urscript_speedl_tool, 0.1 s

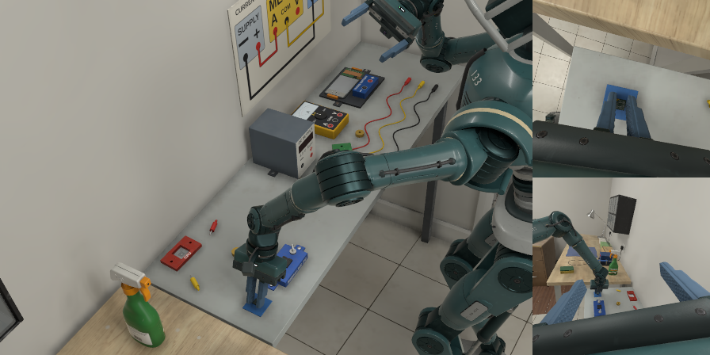R 155 757 1260, -75 7 -65, -62 -40 67, 110. L -126 1190 897, -19 94 -29, -85 0 53, 15. Base. Camera 1214, -6 67 74, 100 9 0

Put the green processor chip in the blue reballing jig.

speedl(in_tool([0.000, 0.000, 0.000, 0.00, 0.00, 0.00]), a=5) # right
rq_move(0) # right
speedl(in_tool([0.024, 0.002, -0.130, -0.06, 0.00, 0.16]), a=5) # left
rq_move(229) # left
set_base([0.000, 0.000, 0.00])
